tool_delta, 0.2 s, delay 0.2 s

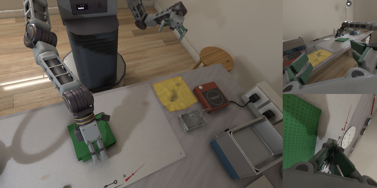R -58 646 145, 34 72 -60, 36 -70 -62, 0. L 245 538 778, -30 7 -95, -95 -15 29, 112. Camera 691, 12 82 55, 99 -15 0

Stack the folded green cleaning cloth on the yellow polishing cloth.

R500488528496499501500 L500500500500500500500
